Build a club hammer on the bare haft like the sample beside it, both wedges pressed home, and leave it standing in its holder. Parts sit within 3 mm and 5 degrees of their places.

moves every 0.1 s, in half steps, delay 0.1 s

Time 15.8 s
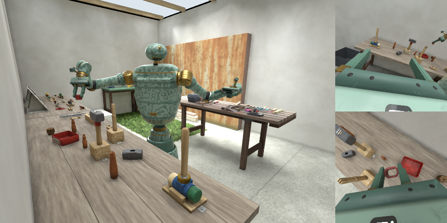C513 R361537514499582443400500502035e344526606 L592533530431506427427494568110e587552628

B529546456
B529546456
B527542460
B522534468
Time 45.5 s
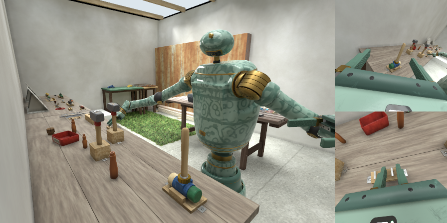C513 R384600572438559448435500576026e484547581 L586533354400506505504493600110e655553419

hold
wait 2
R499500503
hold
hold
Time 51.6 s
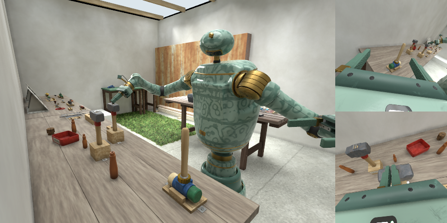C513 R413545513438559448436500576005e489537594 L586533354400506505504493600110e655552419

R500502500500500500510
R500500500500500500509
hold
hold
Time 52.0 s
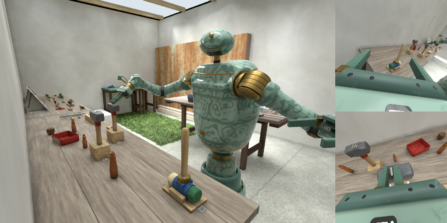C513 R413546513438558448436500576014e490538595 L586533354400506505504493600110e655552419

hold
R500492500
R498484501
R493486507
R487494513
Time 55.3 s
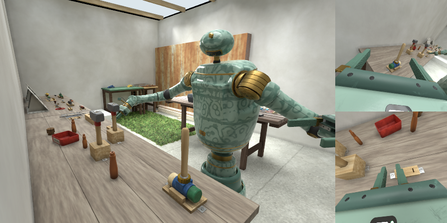C513 R396589562439560448436500576026e501545600 L586533354400506505505493600110e655552419

R485546503
R491538497
R495522496
hold
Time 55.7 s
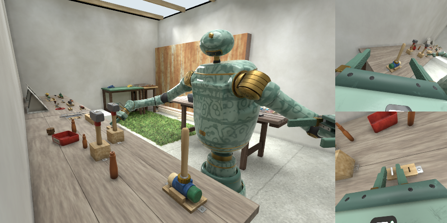C513 R392600563439560448436500577026e496551592 L586533354400506505504493600110e655552419

hold
hold
hold
R500496500500498500474
hold
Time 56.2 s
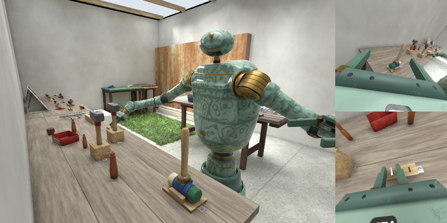C513 R392600563439560449436500577026e496551592 L586533354400506505504493600110e655552419

hold
hold
R502496499
R502478499
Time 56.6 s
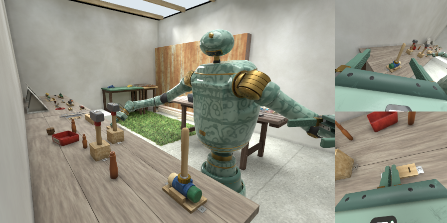C513 R392600563439560448435500576005e496551592 L586533354400506505504493600110e655552419

R502456499
R506430494
R509410484
R513404472e508458533
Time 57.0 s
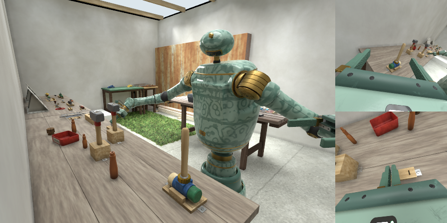C513 R393588562439560449435500576005e498544599 L586533354400506505504493600110e655552419

R516404463e506460527
R518404459
R518402459
R518404459
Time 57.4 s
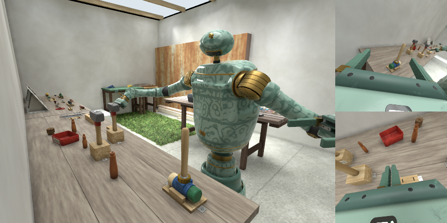C513 R396568554439560449435499576005e498534604 L586533354400506505504493600110e655553419

R517406457
R520408453
R522412450
R525418440
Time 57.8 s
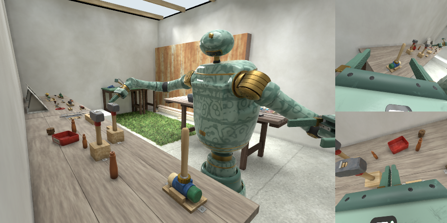C513 R399550546439560449435500576005e497529605 L586533354400506505504493600110e655553419

R528428431
R532448421
R536468414
R536488414
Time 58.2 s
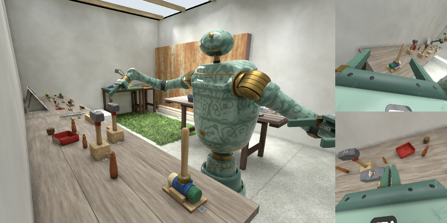C513 R405535531439560449436500576005e492527601 L586533354400506505504493600110e655553419

R533504423
R522520450
R510528479
R502522496
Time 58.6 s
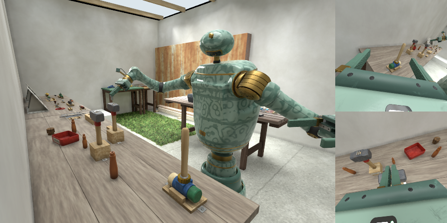C513 R412536515439560448436500576005e487531595 L586534354400506505504493600110e655553419

hold
hold
hold
R501504502
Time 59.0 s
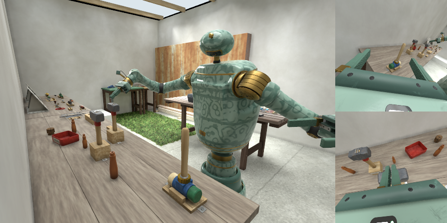C513 R412538515439560448435500576005e487532595 L586533354400506505504493600110e655553419

R501510502
R500512500
R500512500
R500512500
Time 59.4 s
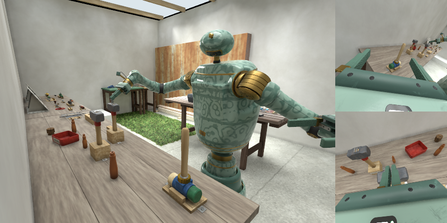C513 R412540515439560448435500576005e488532596 L586533354400506505504493600110e655553419

R500508500
R500504500
hold
hold
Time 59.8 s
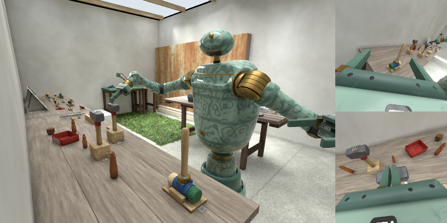C513 R412542515439560448435500576005e488533596 L586533354400506505504493600110e655553419

hold
R503506501
R503512501
R500514500
R500512500
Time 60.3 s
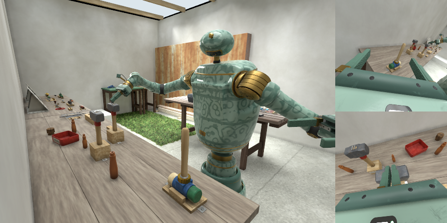C513 R412544515439560448435500576005e489534596 L586533354400506505504493600110e655553419

R500508500
R500502500500500500510
R500500500500500500509
hold
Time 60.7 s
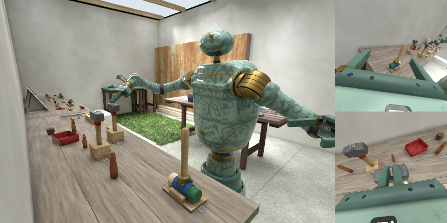C513 R412545515439560448435500576014e489534596 L586533354400506505504493600110e655553419

hold
R503498501
R503490501
R502484499
R506488491
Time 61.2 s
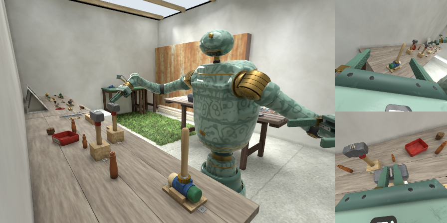C513 R412544515439560448435500576014e489534596 L586533354400506505504493600110e655553419

R511496483
R508506487
R504514495
R502520499
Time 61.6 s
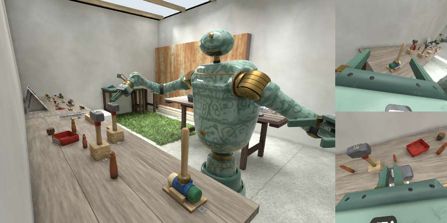C513 R413544512439560448435500576014e488535595 L586533354400506505504493600110e655553419

R502522499
R503530501501500497500
R504534502
R504534502
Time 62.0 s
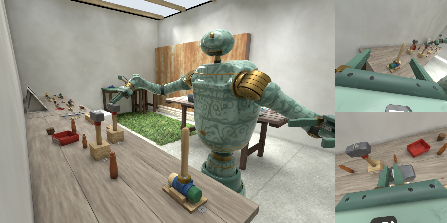C513 R414545512437557448435499576014e490535596 L586534354400506505504493600110e655552419

hold
hold
R503540501
R503546501
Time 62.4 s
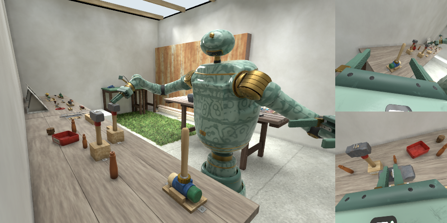C513 R414545512436556447435497576014e490536596 L586534354400506505504493600110e655553419

R505546504
R506546506
R506546506
hold
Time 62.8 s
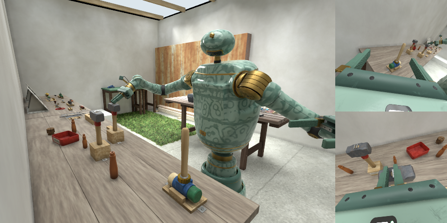C513 R414545512435555447435497576014e491536597 L587534354400506505504493600110e655553419

hold
R506530506
R507512510505502482540
R513482516504502485540
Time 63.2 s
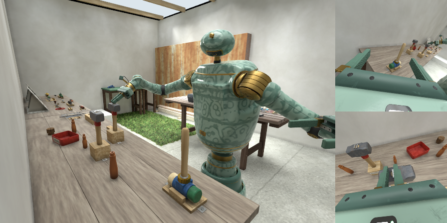C513 R415545511437557447434498575033e490535597 L586534354400506505504493600110e655553419

R517452532503502491537
R525436548
R548444547
R557450546
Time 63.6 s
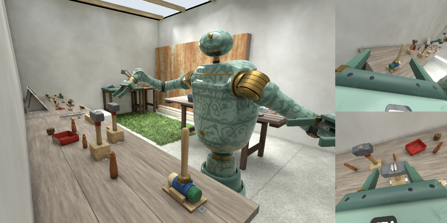C513 R420535519439560448435500576070e492529601 L585533355400506505505494600110e655553419

R553456544
R540468536500500500500
R527478523
R514488510
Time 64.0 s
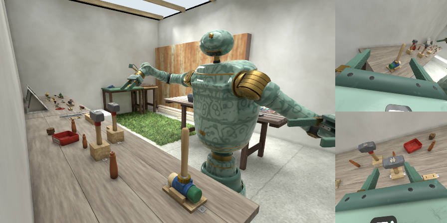C513 R431526527439560448435500576070e506509613 L586533354400506505504493600110e655553419

hold
R500502500
hold
hold
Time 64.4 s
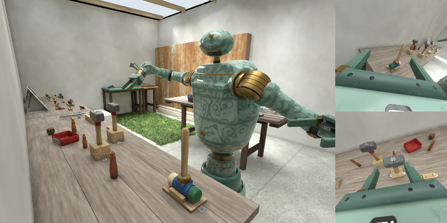C513 R431526528439560448435500576070e507507613 L586533354400506505504493600110e655553419

hold
hold
hold
hold
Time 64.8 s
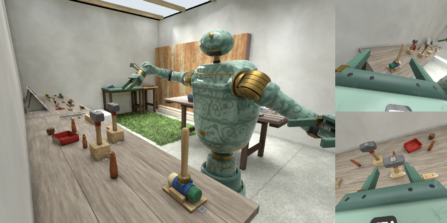C513 R431526527439560448435500576070e507507613 L586533354400506505504493600110e655553419

hold
hold
hold
hold
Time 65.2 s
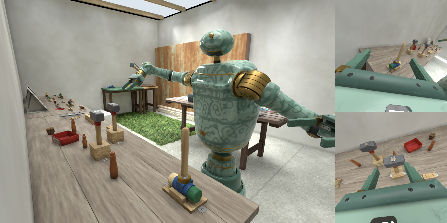C513 R431526527439560448435500576070e507507613 L586533354400506505504493600110e655553419

done
